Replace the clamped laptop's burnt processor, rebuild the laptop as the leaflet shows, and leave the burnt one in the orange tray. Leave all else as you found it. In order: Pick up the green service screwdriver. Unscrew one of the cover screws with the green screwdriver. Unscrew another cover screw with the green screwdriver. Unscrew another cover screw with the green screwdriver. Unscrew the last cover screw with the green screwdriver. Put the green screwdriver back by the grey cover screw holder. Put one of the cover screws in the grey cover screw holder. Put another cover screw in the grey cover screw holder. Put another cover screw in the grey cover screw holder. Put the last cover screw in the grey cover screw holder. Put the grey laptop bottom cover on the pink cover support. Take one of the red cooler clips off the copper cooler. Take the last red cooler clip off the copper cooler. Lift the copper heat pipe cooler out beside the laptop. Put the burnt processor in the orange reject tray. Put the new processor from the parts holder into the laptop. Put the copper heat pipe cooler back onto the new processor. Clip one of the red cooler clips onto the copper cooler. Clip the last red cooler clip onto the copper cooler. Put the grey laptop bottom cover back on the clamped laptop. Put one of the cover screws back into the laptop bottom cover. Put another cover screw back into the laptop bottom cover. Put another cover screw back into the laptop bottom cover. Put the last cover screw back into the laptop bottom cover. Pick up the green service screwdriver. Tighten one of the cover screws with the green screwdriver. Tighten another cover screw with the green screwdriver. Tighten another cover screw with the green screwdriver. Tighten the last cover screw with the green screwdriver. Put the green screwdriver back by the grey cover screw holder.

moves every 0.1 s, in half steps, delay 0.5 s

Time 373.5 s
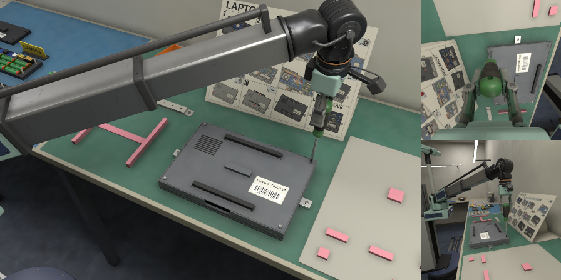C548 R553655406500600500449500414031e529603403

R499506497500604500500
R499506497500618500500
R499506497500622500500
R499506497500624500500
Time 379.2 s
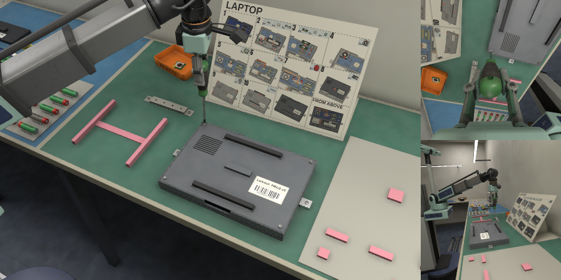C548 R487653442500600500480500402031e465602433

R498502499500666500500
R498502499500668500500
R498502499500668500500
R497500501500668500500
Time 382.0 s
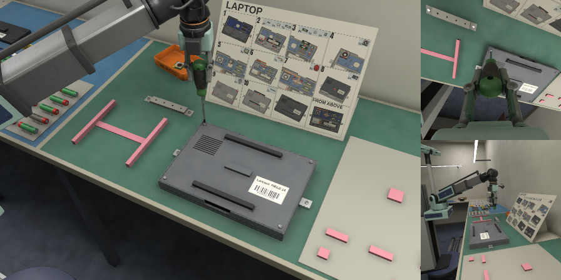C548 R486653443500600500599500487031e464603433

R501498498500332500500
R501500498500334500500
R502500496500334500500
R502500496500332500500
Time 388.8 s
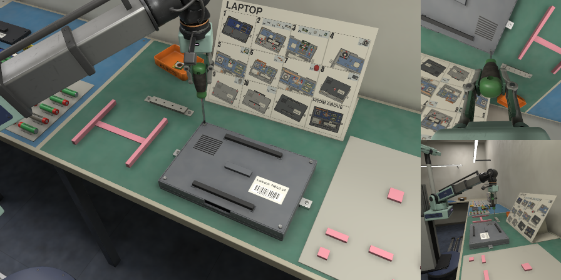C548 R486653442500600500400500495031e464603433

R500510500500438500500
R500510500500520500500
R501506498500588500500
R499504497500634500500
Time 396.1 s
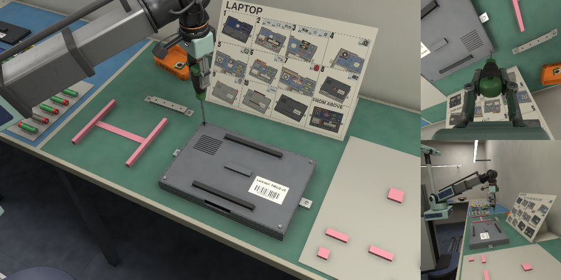C548 R486655442500600500440500580031e463604433

R501504503500668500500
R503504503500668500500
R504504502500668500500
R504504502500660500500
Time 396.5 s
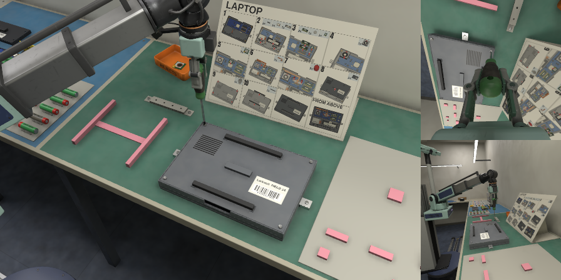C548 R485655443500600500536500593031e463604433

R502498501500618500500
R502492501500562500500
R500490500500482500500
R498492499500414500500
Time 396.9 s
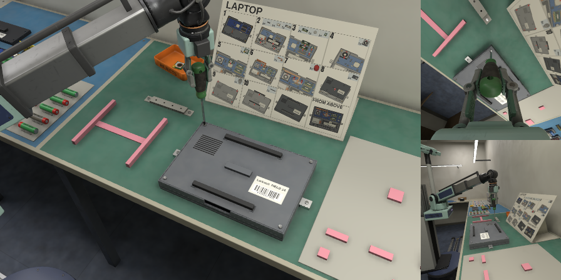C548 R486655443500600500591500541031e464604433

R496496498500366500500
R496498498500344500500
R496498498500336500500
R498498499500334500500
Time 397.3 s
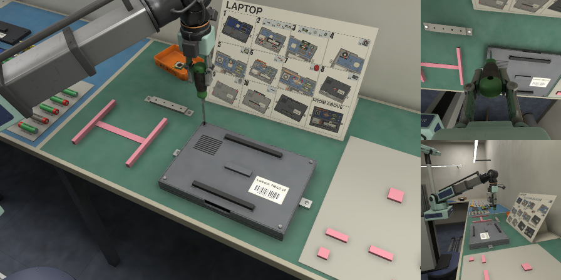C548 R486655443500600500593500463031e464604434

R498500499500334500500
R499500497500334500500
R499500497500332500500
R502500496499332502500
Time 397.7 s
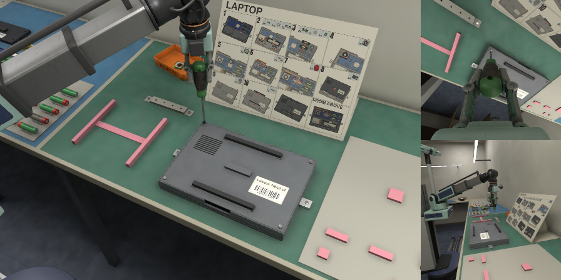C548 R486654443500600500599500517031e464604433

R501500498499332502500
R502500496500332500500
R501500498500332500500
R503498499500332500500
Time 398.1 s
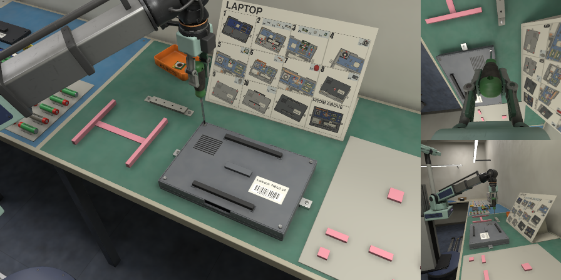C548 R486654443500600500550500587031e463603433

R503498499500332500500
R503500499500332500500
R503500499500332500500
R504500502500332500500
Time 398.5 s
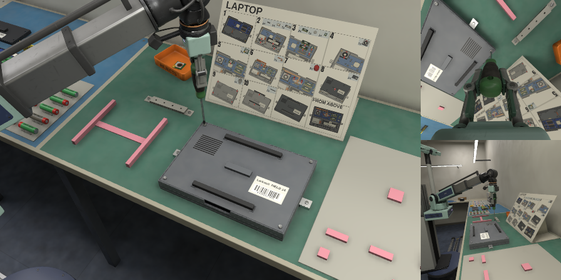C548 R486654442500600500463500593031e464604433

R504500502500332500500
R502500501500334500500
R501500503500334500500
R501500503500340500500
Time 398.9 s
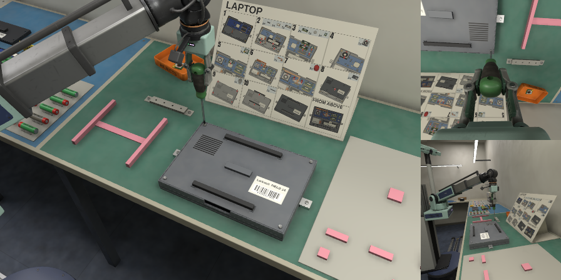C548 R486654442500600500408500540031e464603433

R501506503500382500500
R500512500500430500500
R500512500
hold
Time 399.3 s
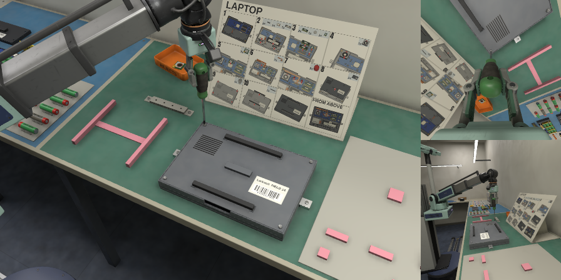C548 R487654442500600500417500444031e465603433

hold
hold
R500504500500500500500
hold
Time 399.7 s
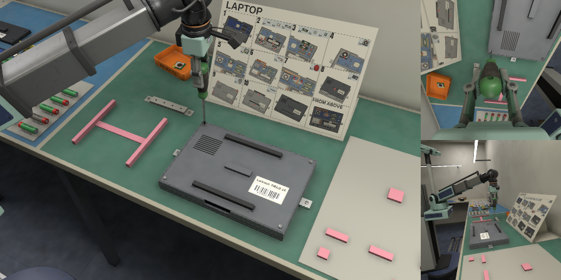C548 R487654443500600500469500405031e465604433

R500504500500506500500
R500504500500538500500
R501504498500572500500
R501504498500602500500
R501504498500616500500
R499504497500622500500
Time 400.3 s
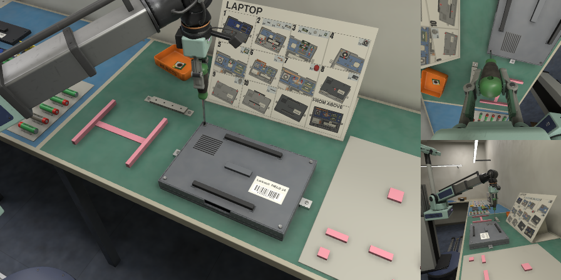C548 R487655443500600500478500403031e464604433

R498504499500624500500
R498504499500626500500
R498504499500626500500
R498504499500626500500
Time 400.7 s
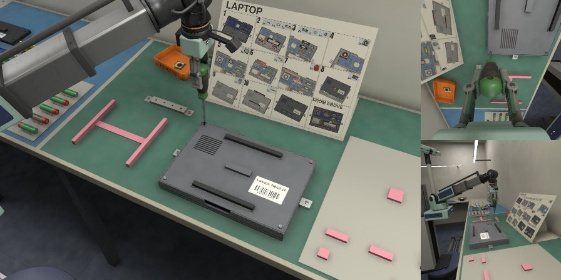C548 R487655442500600500452500412031e464604433

R498504499500624500500
R498504499500624500500
R498504499500624500500
R497504501500626500500
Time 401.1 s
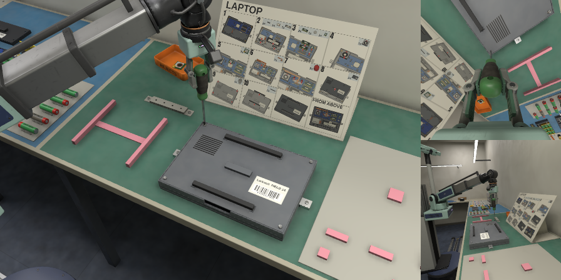C548 R486655442500600500409500459031e464605433

R499504502500626500500
R499504502500626500500
R499504502500622500500
R499504502500604500500
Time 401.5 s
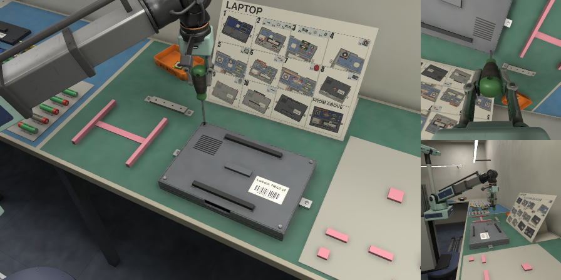C548 R486655442500600500403500523031e464605432

R500504500500580500500
R500500500500476500500
hold
hold
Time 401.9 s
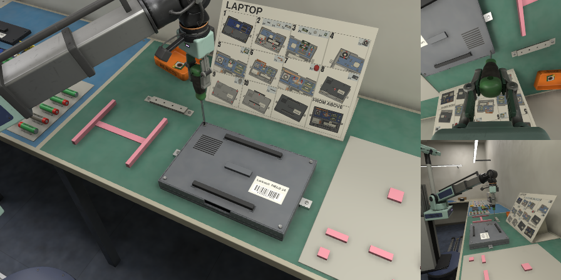C548 R486655442500600500430500572031e463605433

hold
hold
hold
hold
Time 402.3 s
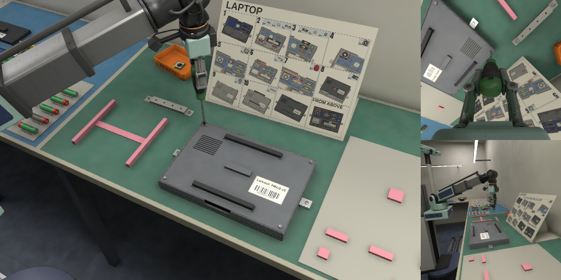C548 R486655442500600500472500596031e463605433

R498476504498492499500
R494454508496486498500
R484452522493468495500
R470454535491450490500
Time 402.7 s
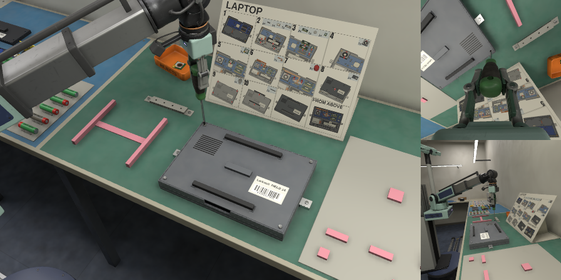C548 R486655442500600500453500588031e463605433

R457494556484426487500
R446516573479406483500
R433520583474392480500
R430522590472384479500
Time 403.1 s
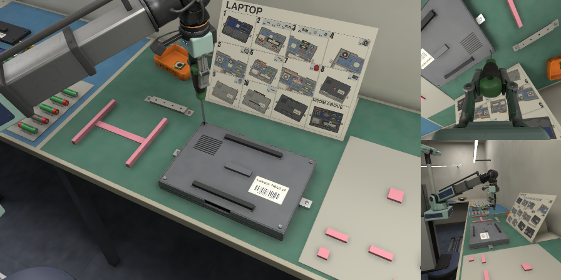C548 R486653443500600498449502586031e463604433

R430524594466382482500
R428524594461382484500
R428524595456384486500
R428524595453384487500
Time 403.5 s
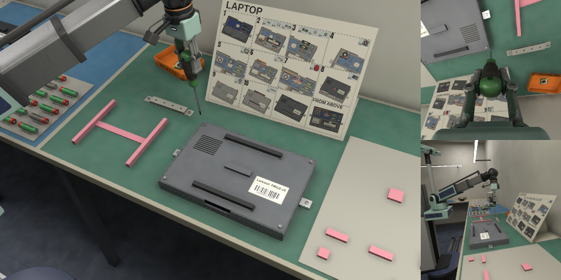C548 R479650452510599492421512559031e455600442

R428522594448386489500
R429522592444388489500
R433520587443398491500
R441518579447408491500
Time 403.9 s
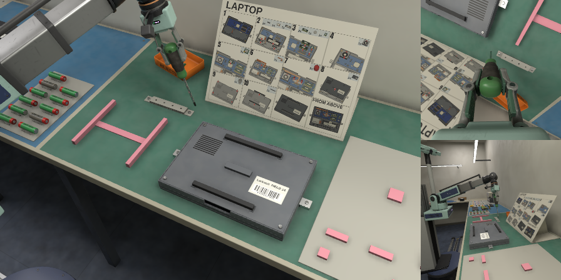C548 R468654466527595486404527498031e436606457

R451518566456424492500
R460520555464438493504
R467532543470450494500
R472550536476458496500
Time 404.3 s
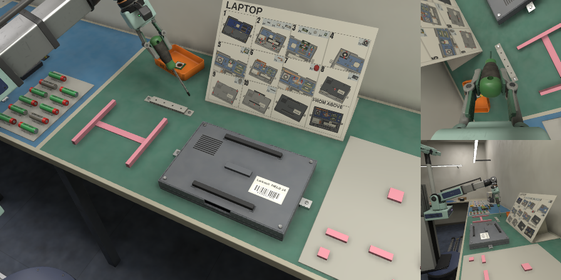C548 R457658481543588481426523437031e418612471

R476568527484472498500
R478578517
R466580514
R454576516
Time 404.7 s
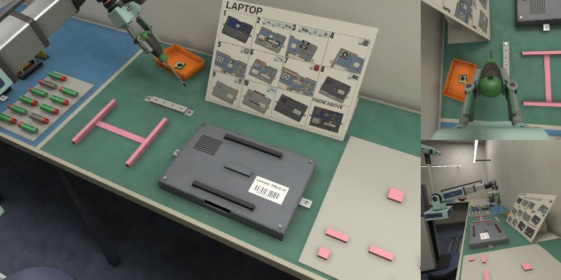C548 R449661491555582481459506409031e405618481

R448570515500498500500
R453576515
R458578513
R459574511
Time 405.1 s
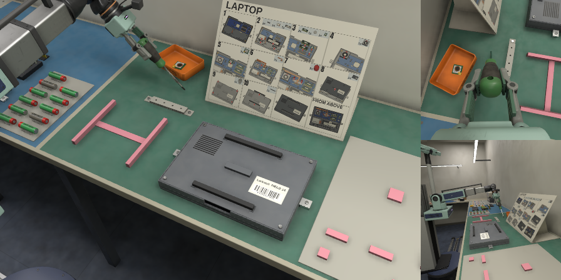C548 R445671495559579482473498404031e399627484

R465576511
R472576510
R477572508499500502500
R482562506
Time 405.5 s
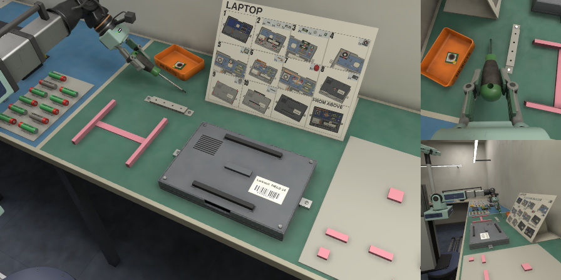C548 R438682497560578482474498404031e392637486

R490544504
R495524502501500503510
hold
hold
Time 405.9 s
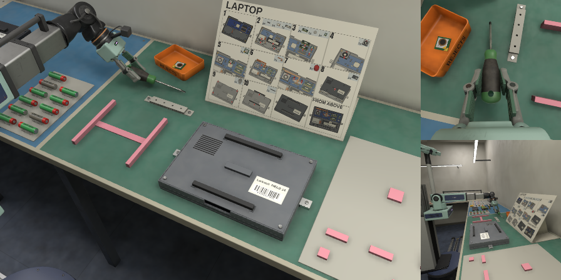C548 R433694499560578482474498404031e387647487

hold
hold
R501500498500500500500
hold
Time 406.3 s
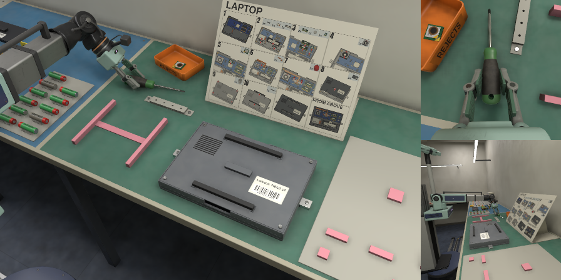C548 R431700500560578482473498404031e386654488

hold
R500500500
hold
hold
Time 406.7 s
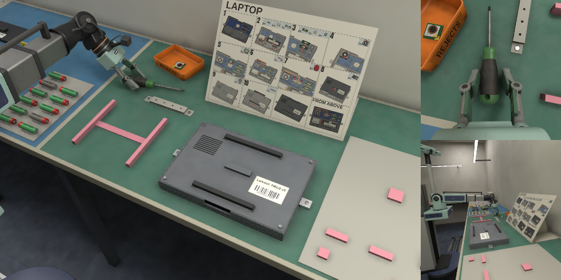C548 R431701500559579482474498404041e386654488

R500470500
R498440499
R493408491501500507500
R487392479505500515540
R479390463509500525540
R471394451511500535540
R466400442513500542540
R465404440512500544539
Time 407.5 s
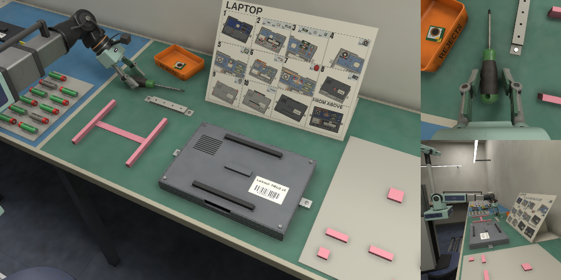C548 R431699500559579482474498404041e386651488

R466414447512500540500
R471428455510500532500
R480452470508500523500
hold
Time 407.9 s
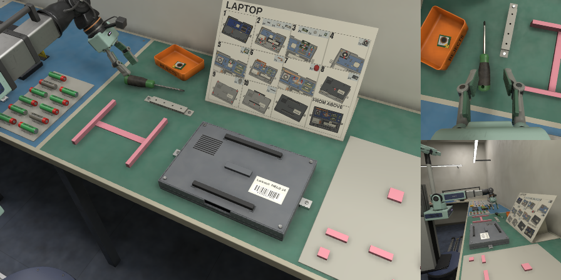C548 R428681495550585485474498404056e387634482

hold
hold
hold
hold
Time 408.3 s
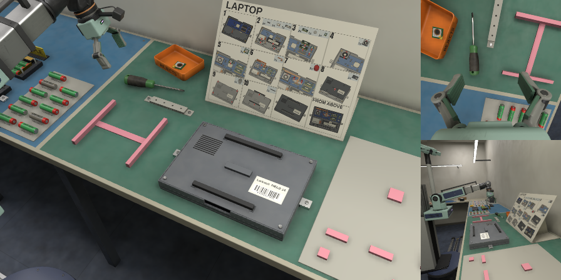C548 R423668487532594490474499403095e392618471

hold
hold
hold
hold
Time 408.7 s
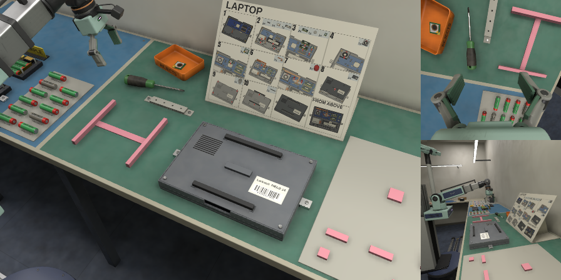C548 R421664484525597493474500403095e393615469

hold
hold
hold
hold
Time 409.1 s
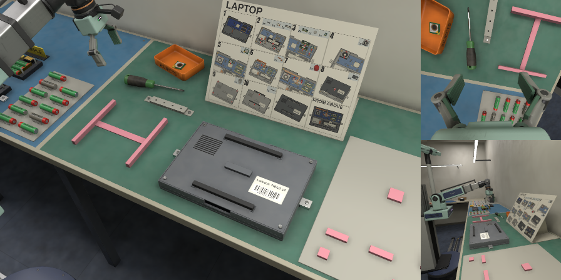C548 R421664484525597493474500403095e393615469

hold
hold
hold
hold
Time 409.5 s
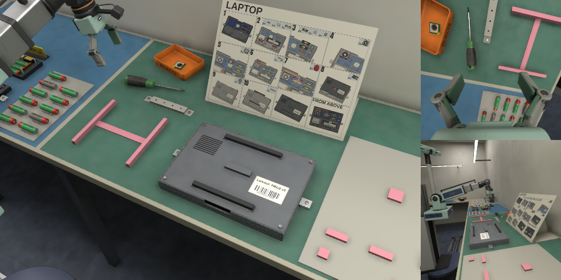C548 R421664484525597493474500403095e393615469

done
